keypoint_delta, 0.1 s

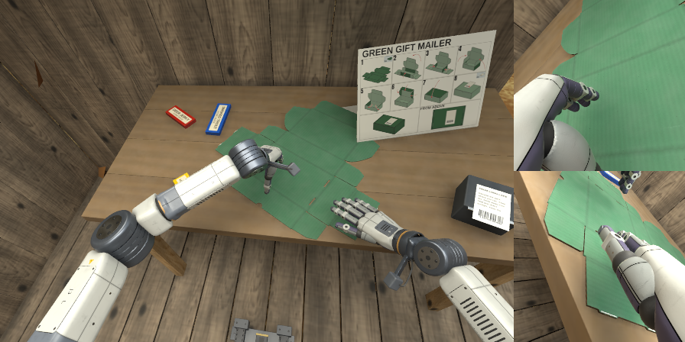R 206 726 301, -16 96 22, -58 -27 77, 29, tips 56 104 74, 27 144 97, 5 153 102, -18 145 97, -40 123 85. L -16 663 484, 0 100 1, -35 1 -94, 96, tips 15 13 123, 21 -106 124, 4 -107 125, -12 -107 122, -28 -104 102. Base. Camera 1533, -8 80 60, 100 10 0

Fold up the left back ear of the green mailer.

R501503504500499498500500498t500500500m500499500r500501500l499500500 L501503504500500498500501498t500500500i500500499m500500500r500500500l500499500 B545500500
